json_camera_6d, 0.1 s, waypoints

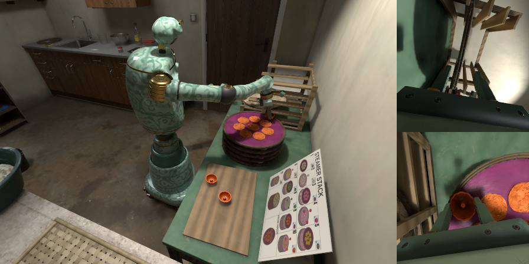R 441 -108 1170, 33 78 53, -23 61 -76, 49. L 297 -319 1529, 93 20 -30, -4 -78 -63, 51. Base. Camera 837, -4 -78 -62
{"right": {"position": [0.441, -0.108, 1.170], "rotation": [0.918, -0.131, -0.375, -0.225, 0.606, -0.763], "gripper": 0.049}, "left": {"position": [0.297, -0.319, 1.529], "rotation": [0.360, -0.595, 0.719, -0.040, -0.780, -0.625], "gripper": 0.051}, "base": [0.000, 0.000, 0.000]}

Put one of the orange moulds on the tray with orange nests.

{"right": {"position": [0.442, -0.099, 1.177], "rotation": [0.918, -0.126, -0.377, -0.231, 0.605, -0.762], "gripper": 0.070}, "left": {"position": [0.297, -0.319, 1.529], "rotation": [0.366, -0.599, 0.712, -0.045, -0.775, -0.630], "gripper": 0.051}, "base": [0.000, 0.000, 0.000]}
